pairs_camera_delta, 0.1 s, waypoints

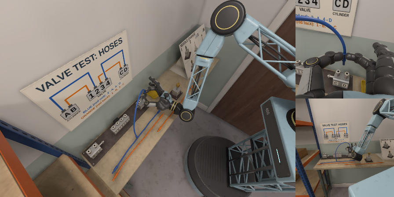R -19 -38 814, -87 -43 23, 48 -76 43, 3, tips 0 -15 158, 30 92 178, 0 11 160, -30 91 177. Camera 831, 1 -57 -82

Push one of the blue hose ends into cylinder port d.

position x=-3 y=-3 z=+42 rotation rx=-1.1 ry=+0.3 rz=+0.1 grip=-3 thumb thumb_x=+0 thumb_y=+16 thumb_z=-12 index index_x=+0 index_y=+1 index_z=+0 middle middle_x=+0 middle_y=-26 middle_z=-19 ring ring_x=+0 ring_y=+2 ring_z=-1
